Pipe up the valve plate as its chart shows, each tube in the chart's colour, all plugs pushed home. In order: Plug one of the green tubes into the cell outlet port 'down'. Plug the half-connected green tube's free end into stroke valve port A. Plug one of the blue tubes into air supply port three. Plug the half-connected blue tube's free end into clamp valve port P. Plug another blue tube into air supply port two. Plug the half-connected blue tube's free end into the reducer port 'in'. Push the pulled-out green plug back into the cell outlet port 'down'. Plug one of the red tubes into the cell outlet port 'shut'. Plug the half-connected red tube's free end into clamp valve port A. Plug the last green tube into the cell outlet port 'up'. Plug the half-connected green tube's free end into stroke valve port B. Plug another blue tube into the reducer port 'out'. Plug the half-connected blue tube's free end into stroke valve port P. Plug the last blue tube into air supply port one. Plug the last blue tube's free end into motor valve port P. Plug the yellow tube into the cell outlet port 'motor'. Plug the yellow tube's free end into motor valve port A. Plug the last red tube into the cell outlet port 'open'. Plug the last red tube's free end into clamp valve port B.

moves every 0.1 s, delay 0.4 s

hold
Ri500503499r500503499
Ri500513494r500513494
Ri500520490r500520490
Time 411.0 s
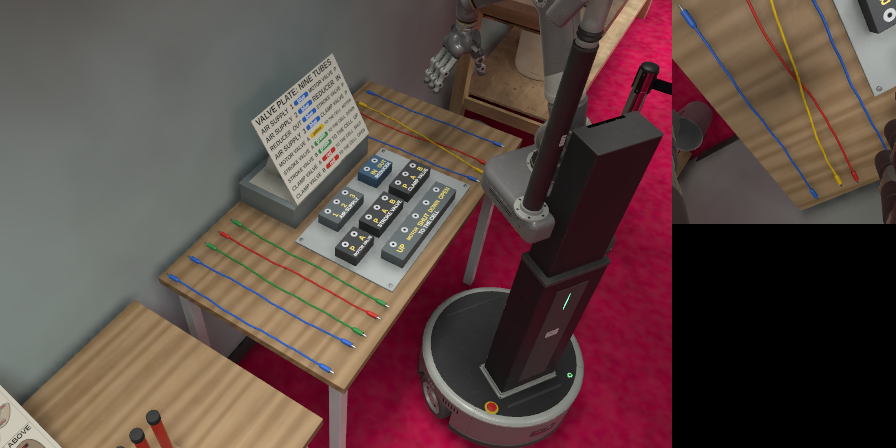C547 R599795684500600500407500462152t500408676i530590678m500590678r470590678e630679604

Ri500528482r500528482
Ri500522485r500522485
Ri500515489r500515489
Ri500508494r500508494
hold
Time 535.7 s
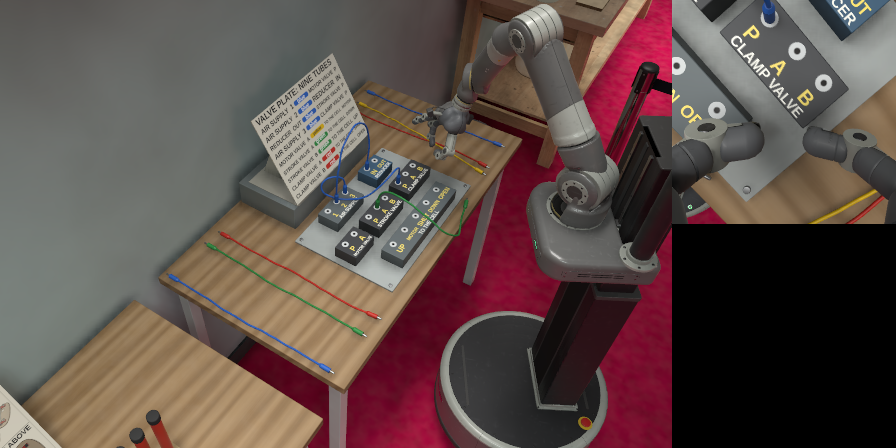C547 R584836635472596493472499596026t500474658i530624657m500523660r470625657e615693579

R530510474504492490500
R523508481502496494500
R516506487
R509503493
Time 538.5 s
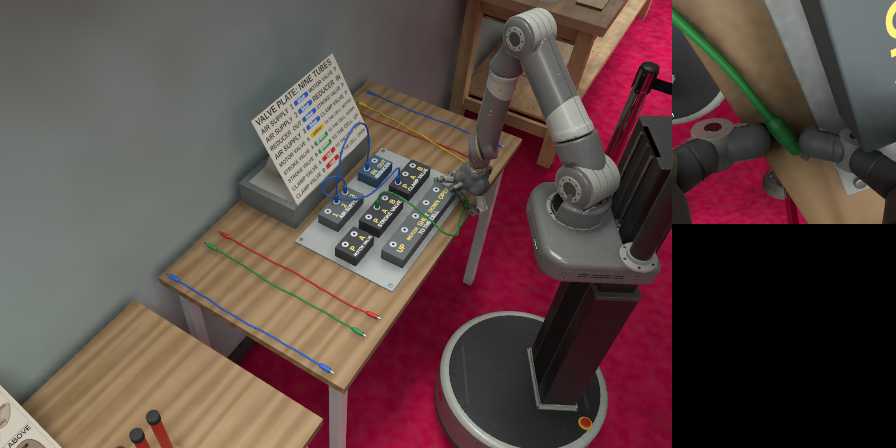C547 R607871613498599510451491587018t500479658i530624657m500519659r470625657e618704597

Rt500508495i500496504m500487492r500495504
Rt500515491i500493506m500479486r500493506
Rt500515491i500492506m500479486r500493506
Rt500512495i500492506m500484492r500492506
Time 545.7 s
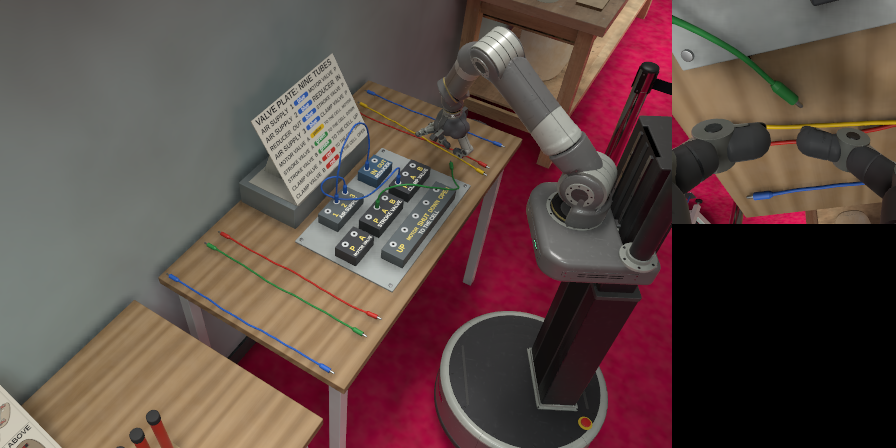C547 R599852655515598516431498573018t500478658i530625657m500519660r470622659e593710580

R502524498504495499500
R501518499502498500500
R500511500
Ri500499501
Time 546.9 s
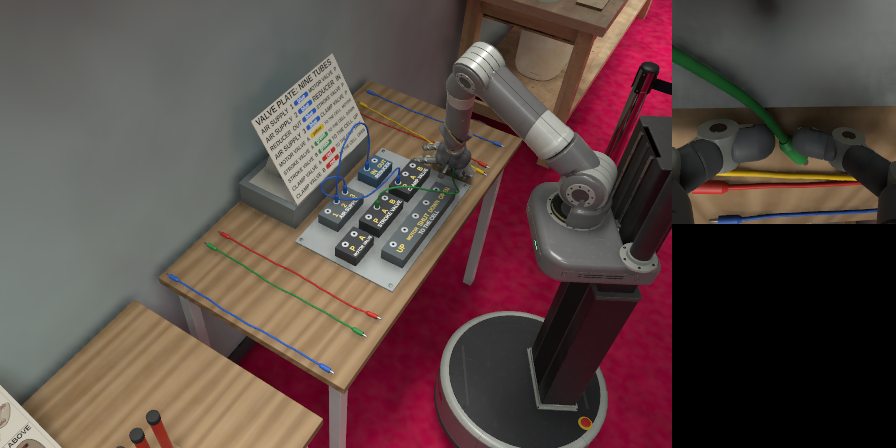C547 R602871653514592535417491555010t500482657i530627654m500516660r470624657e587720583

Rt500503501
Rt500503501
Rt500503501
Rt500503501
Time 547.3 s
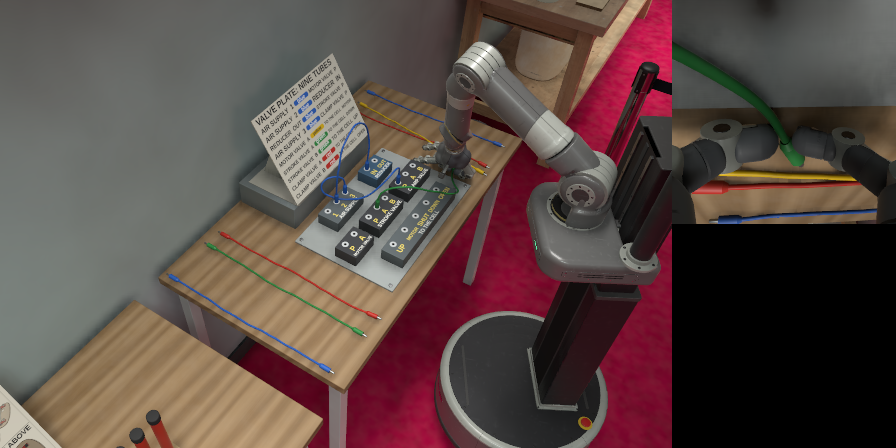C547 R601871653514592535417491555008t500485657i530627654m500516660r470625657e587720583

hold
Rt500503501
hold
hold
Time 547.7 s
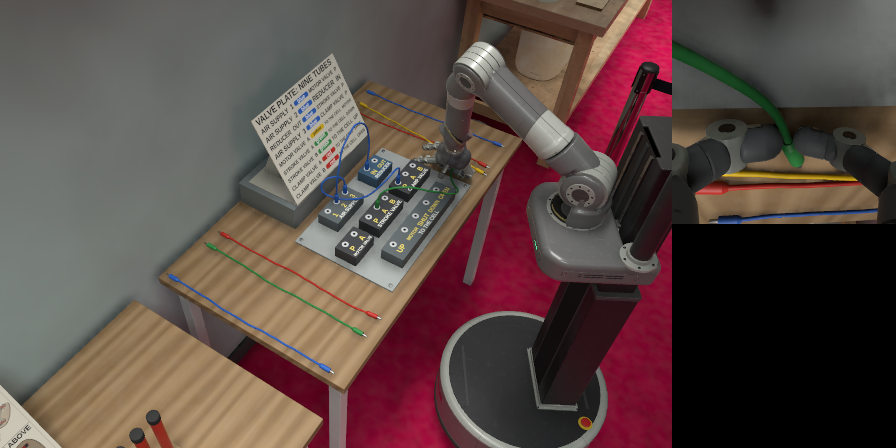C547 R601871653514592536417491555006t500488657i530627654m500517661r470625657e587720583

Rt500503501
hold
hold
Rt500498500
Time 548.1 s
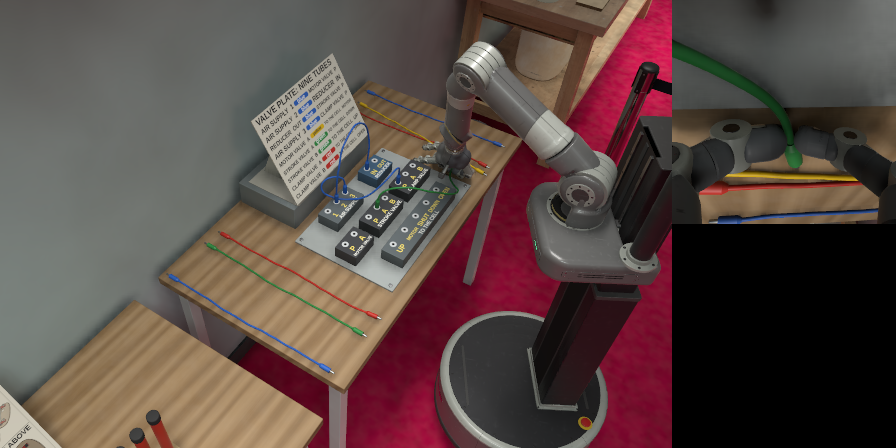C547 R601871653514592536417491555004t500490657i530627654m500518661r470625657e587720583

Rt500505496i500494505m500486492r500496504
Rt500511492i500493506m500476485r500493506
Rt500515490i500493506m500472481r500493506
Ri500493506r500492506
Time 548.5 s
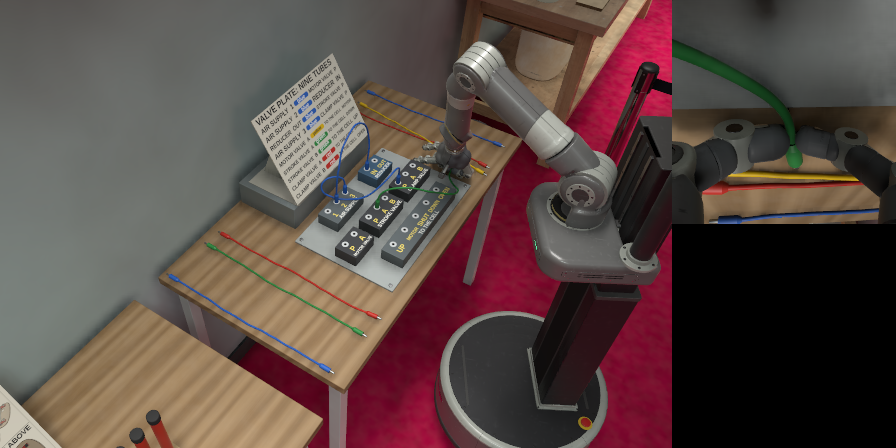C547 R601871653514592536417491555003t500492657i530627654m500518661r470625657e587720583

Rt500514491i500493506m500475484r500492506
Rt500514491r500492506
Ri500493506r500492505
Rm500475483r500492505
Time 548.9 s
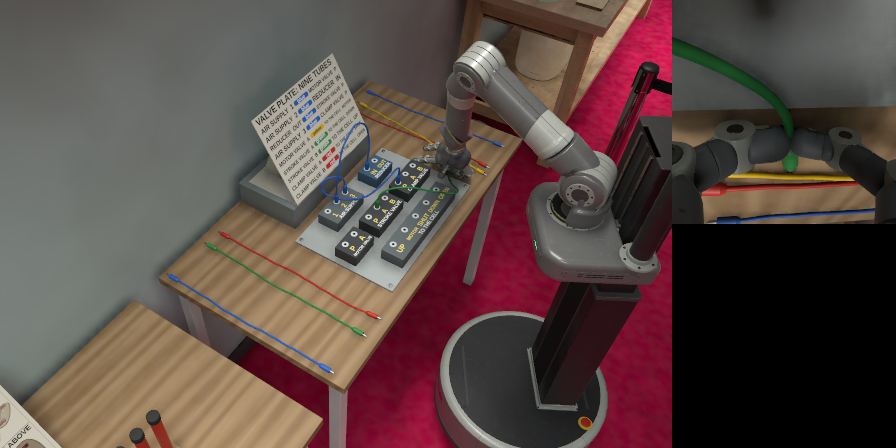C547 R601871654513592536417490555000t500493656i530626655m500513659r470618662e588720584

Rt500515491r500492505
R501497499r500492505
R501484499r500493504
R500469500498501498500i500493506m500474483
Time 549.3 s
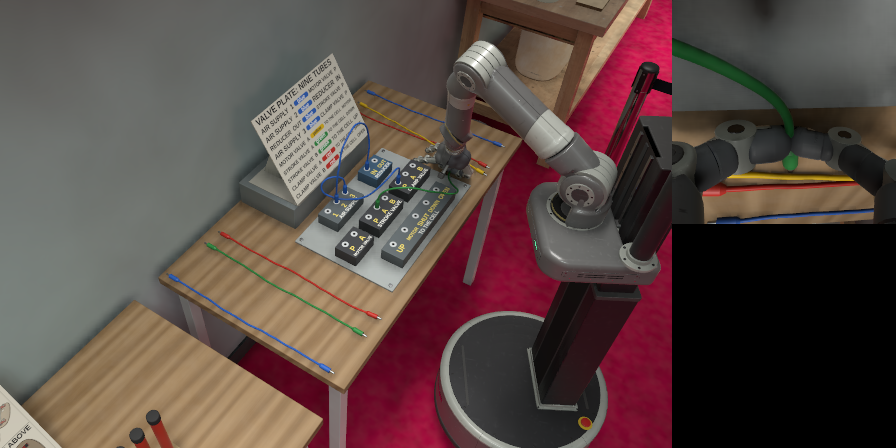C547 R601871654513592536417490555000t500493656i530626656m500513659r470609669e588720584

R499455500496506501500t500515490i500492506
R499450499494513503500i500492506r500498501
R499454500492520505500i500492506
R497460500490524507500i500492505e514482492
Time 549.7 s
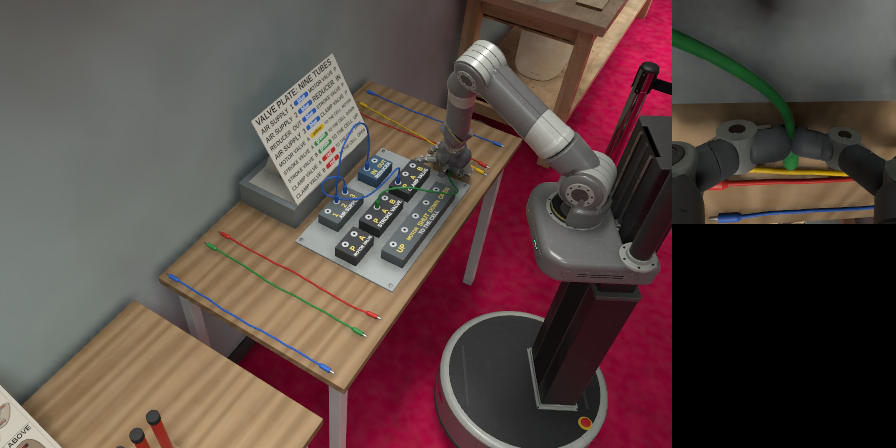C547 R601866653514593535417491555000t500493656i530620661m500513659r470600674e589715580

R496463499490525509500i500492505r500499500e515484496
R494466496491525510500i500492505r500499500
R490470490493525511500i500492505r500499500
R484476484494524511500i500492504r500497501
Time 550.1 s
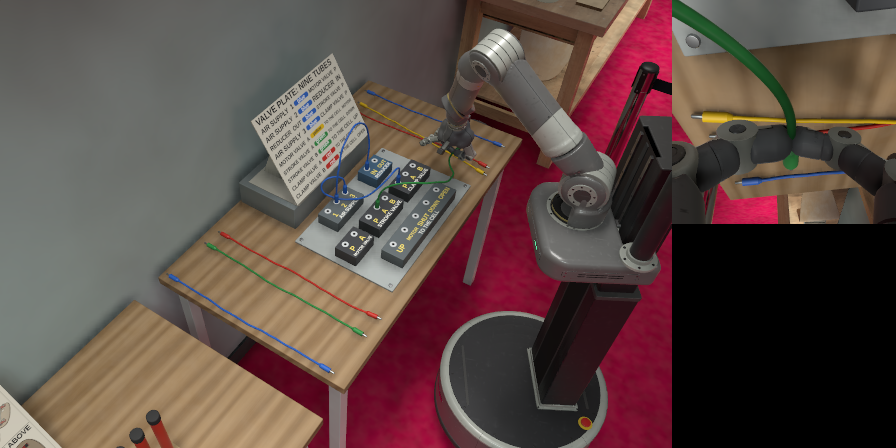C547 R601846653514596523432492573000t500494656i530611667m500513659r470598675e596703573

R480485481495522510500i500493504
R479493480496517509500i500495502
R482498483498510505500i500496502
R487500487499505502500
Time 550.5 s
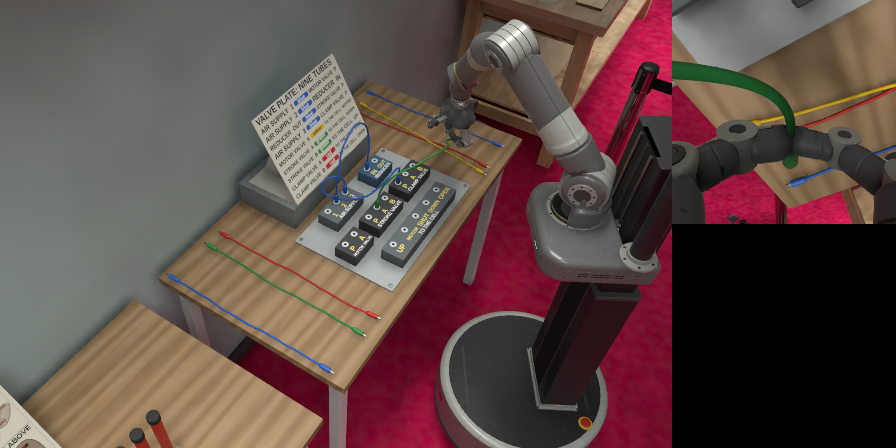C547 R597832649504600509465493593000t500494656i530602673m500513659r470597676e603696570

R493501493499501501500
Rt500513492i500498501m500476485
Rt500510494i500496502m500481489r500496502
R500500500t500507496i500495502m500486492r500495502
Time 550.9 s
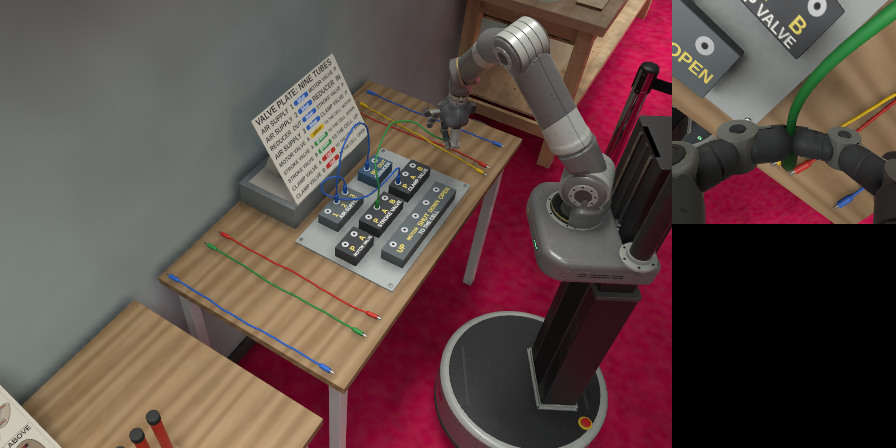C547 R588829641495600505487495599000t500494656i530596676m500513659r470594676e604694566

Rt500506496i500498501m500487493r500497501
Ri500501499r500501500 B497500500
Rr500503499 B487500500
Ri500502499 B474500500
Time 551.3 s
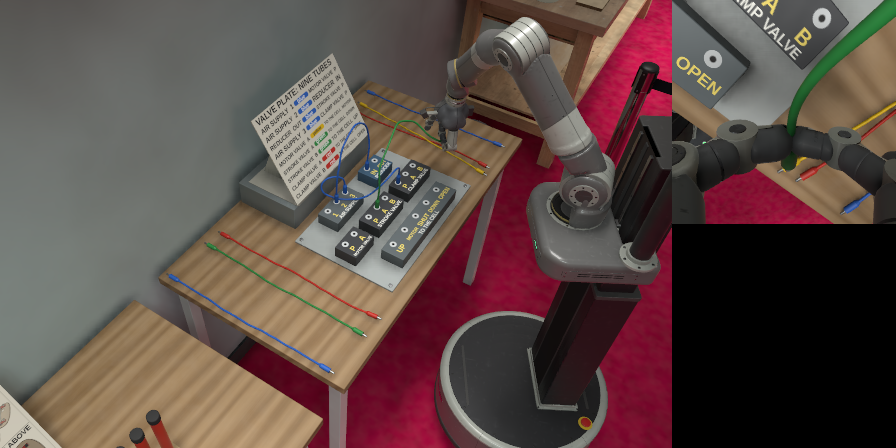C547 R587830640494600504487495599000t500494657i530593677m500513660r470593677e604694566

Ri500502499 B468500500
Rr500501499 B474500500
hold
hold
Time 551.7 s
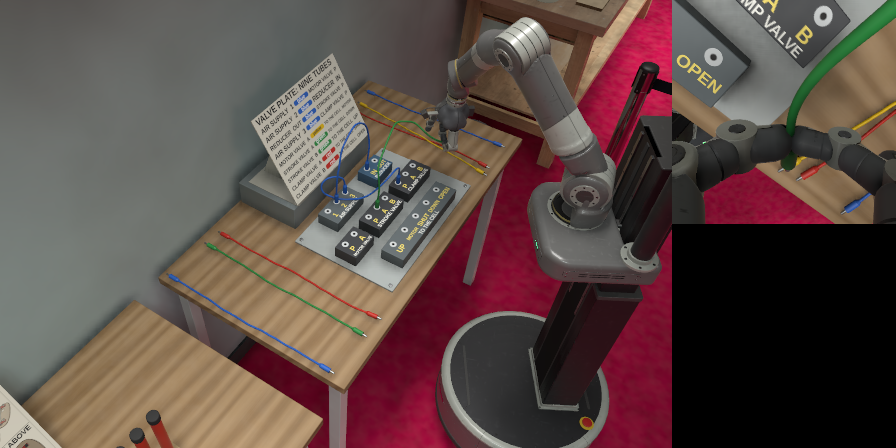C547 R590830640495600504487495599000t500493657i530592677m500513660r470593677e609694565

hold
Rr500501500
hold
hold
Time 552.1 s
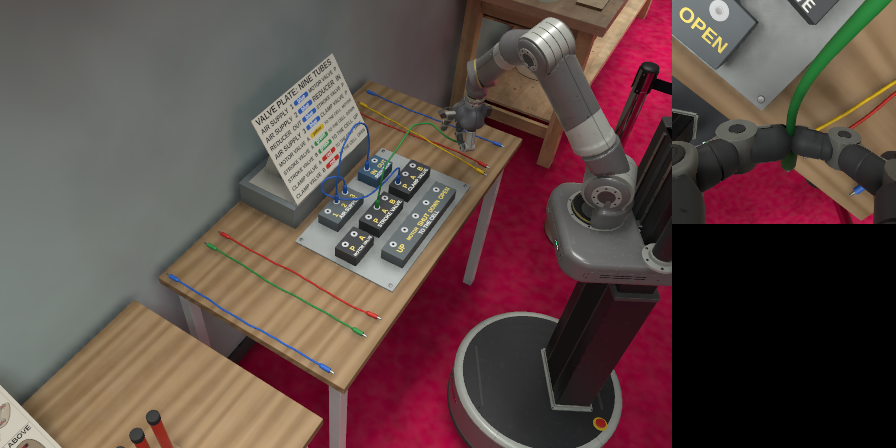C547 R600829639494600504487495599000t500493657i530594676m500513660r470593677e616694565

hold
hold
R501497500500501501500
R499485499500506503500
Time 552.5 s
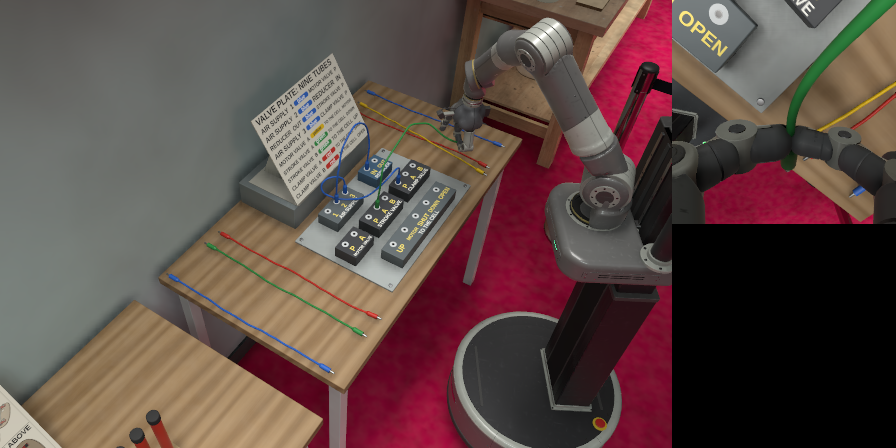C547 R599830639494600504487495599000t500493657i530594676m500513660r470595676e616694565

R497470497499512506500
R496458494499517509500t500508496i500501500m500486492
R493453491500522511500t500509495m500483490
R489455487501524512500t500511493m500480488
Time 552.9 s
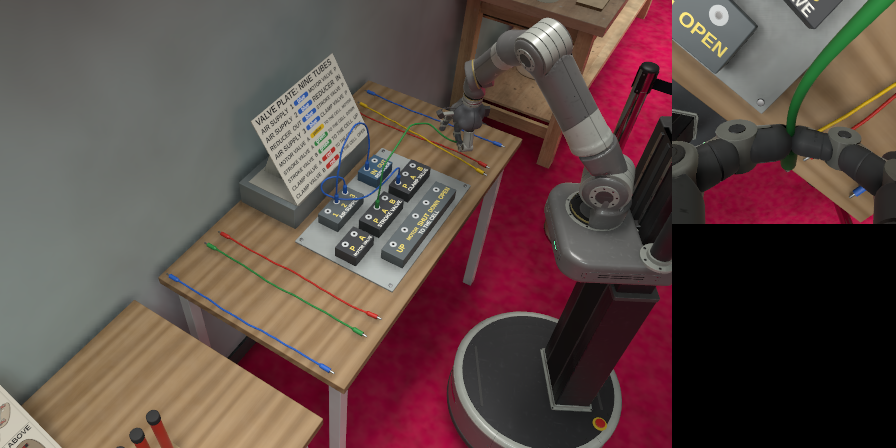C547 R599829639493600504489495599000t500493657i530594676m500513660r470595676e618692564

R485461483502524512500t500512492m500478486
R482472481502521511500t500514490m500475483
R481483481503518509500t500515489m500473481
R481489482503516508500
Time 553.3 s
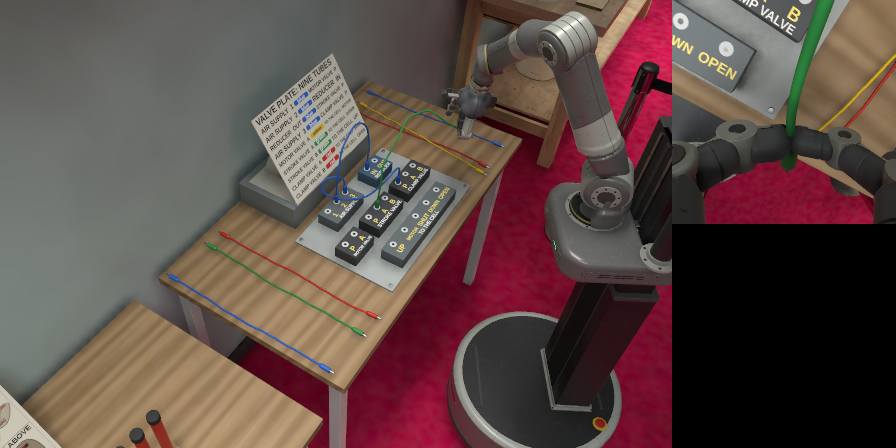C547 R596810637480598508518495598000t500494657i530595676m500513660r470595676e632682552

R482495483503515507500
R484500484504514506500
R483503483504514506500
R482507482504515506500
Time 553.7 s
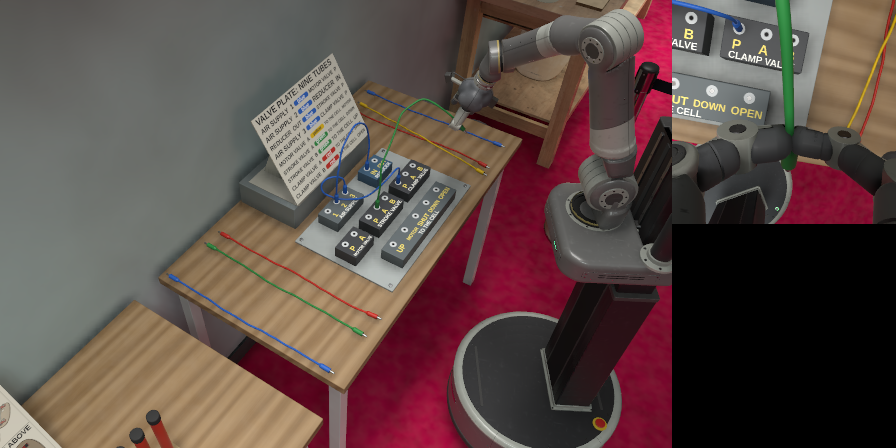C547 R588799629469593520548497587000t500494657i530595676m500513660r470595676e648676543

R481517481506518507500
R481526481508521508500
R485530486509520507500
R491532491508519506500
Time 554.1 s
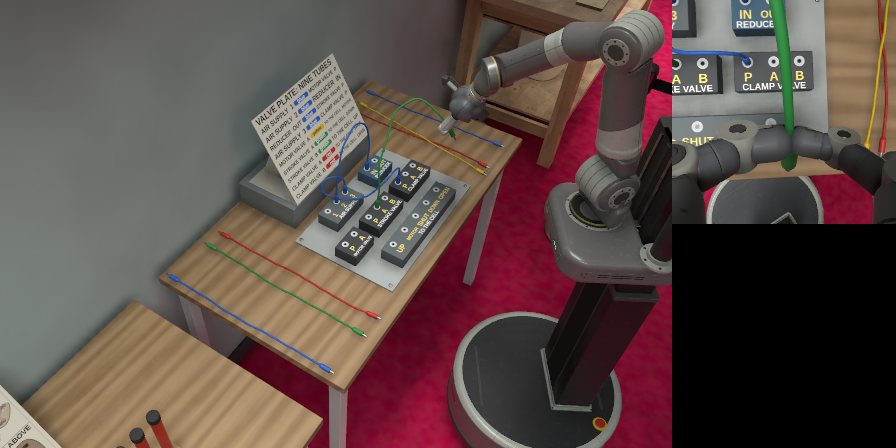C547 R580799621467588533567498574000t500494657i530595676m500513660r470595676e650675538

R495533494508518505500
R497531496507516504500
R498528496507513503500
R499528498506512502500
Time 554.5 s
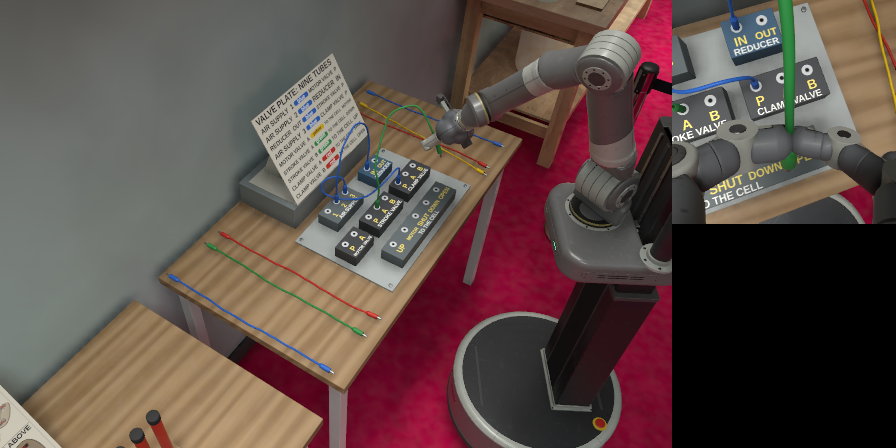C547 R573810615471580552586498551000t500494656i530595676m500513660r470595676e628683522

R499528499506512502500
R499527498505510502500
R499526498505509501500
R500525500504508501500
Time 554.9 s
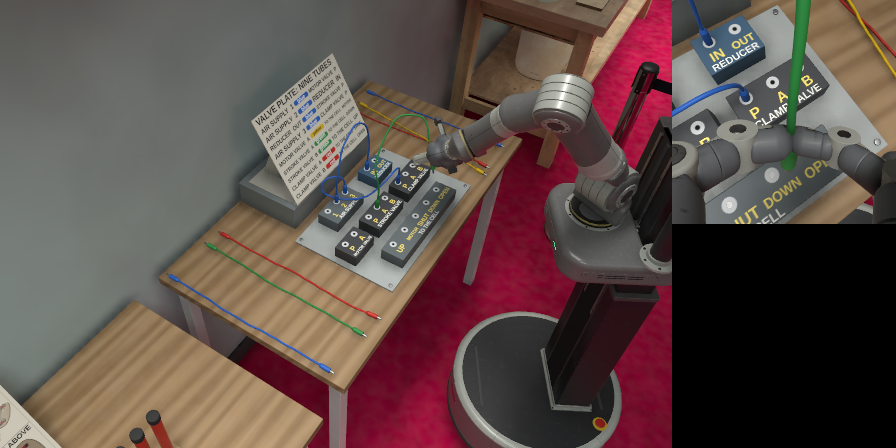C547 R572823614480572566595499530000t500494656i530595676m500513660r470595676e608700507

R499523499502505500500
R500521500
R501513501500500500500e493501509
R501504500t500513492i500498501m500477485r500498500e498495508
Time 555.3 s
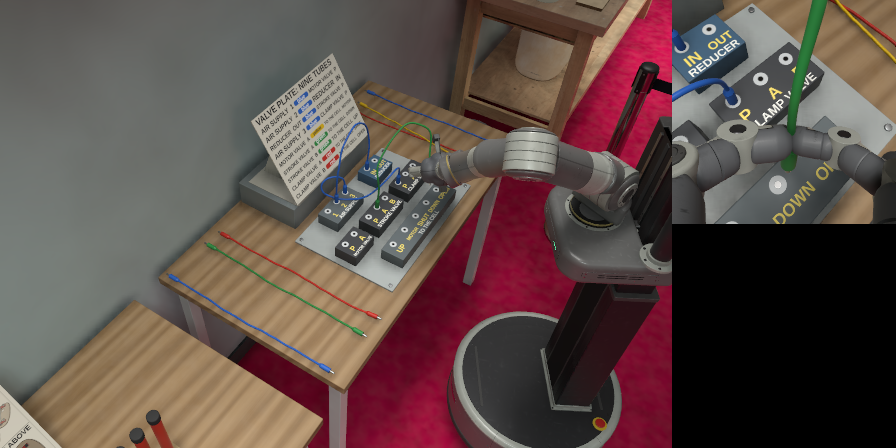C547 R572835613489567574599500514000t500494656i530595676m500513660r470595676e596723492

Rt500510494m500480488r500498501
Rt500507496i500496501m500486492r500497501
Ri500498500m500487492r500499500
Rt500507496i500500499r500501500
